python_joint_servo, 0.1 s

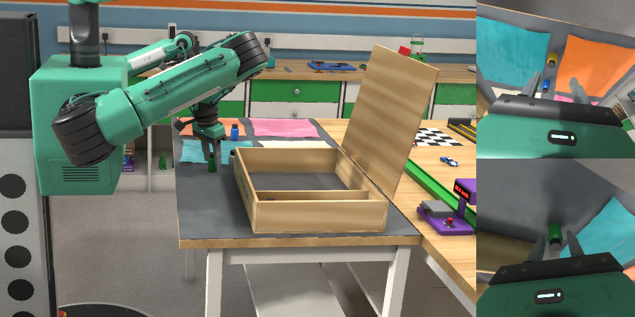R joints 114 -16 -111 97 -81 58 -101, 400 229 40, 17 11 -98, -52 85 1, 44. L joints 131 108 -107 120 -92 103 -168, 369 575 145, 21 -1 -98, 2 100 -1, 61. Torso joints 465. Base. Camera 211 -1446 628, 15 93 -33, 99 -14 5
right.servo_j([1.996, -0.279, -1.934, 1.700, -1.410, 1.009, -1.768])
right.gripper.move(0.044)
left.servo_j([2.292, 1.887, -1.867, 2.094, -1.600, 1.806, -2.935])
left.gripper.move(0.061)
torso.move(0.465)
base.move(0.000, 0.000, 0.000)

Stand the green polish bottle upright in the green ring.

right.servo_j([1.995, -0.279, -1.934, 1.697, -1.408, 1.011, -1.771])
right.gripper.move(0.043)
